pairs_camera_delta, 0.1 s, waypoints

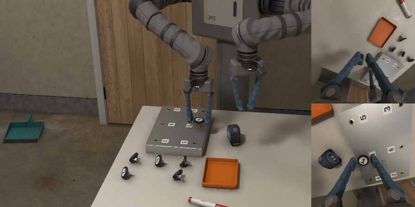R 160 55 1867, 4 89 45, -94 -11 32, 49. L 293 8 1656, 5 89 45, -99 11 -12, 18. Camera 1776, -5 -89 -45

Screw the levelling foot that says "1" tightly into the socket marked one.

R: position x=-1 y=+0 z=+0 rotation rx=+0.0 ry=+0.2 rz=+0.1 | L: position x=+0 y=+0 z=+0 rotation rx=+0.5 ry=+0.2 rz=+0.5
